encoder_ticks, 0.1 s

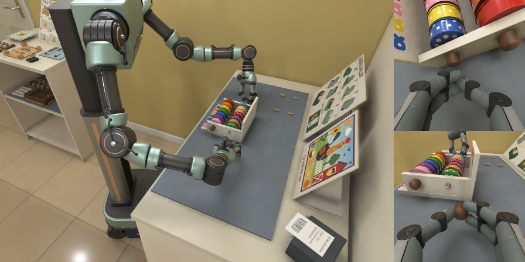R joints 1 36 76 107 -74 -11, 491 -285 58, 35 87 -36, 94 -34 10, 12, tips 0 -15 145, 12 14 146, -12 15 147. L joints 41 -8 52 26 -91 -43, 615 36 50, -1 -54 -84, -66 64 -40, 0, tips 0 5 145, 12 -4 146, -12 -5 146. Torso joints 812. Base. Camera 345 -1027 782, 1 76 -66, 100 -2 0
2063,2456,2914,3267,1209,1928,12,0,-15,145,12,14,146,-12,15,147,2511,1957,2643,2349,1017,1558,0,0,5,145,12,-4,146,-12,-5,146,812,0,0,2048

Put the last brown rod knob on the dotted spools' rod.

2012,2407,2927,3347,1252,1910,0,0,-4,141,12,7,144,-12,7,143,2512,1957,2641,2349,1018,1558,0,0,2,144,12,-2,145,-12,-3,146,812,0,0,2048
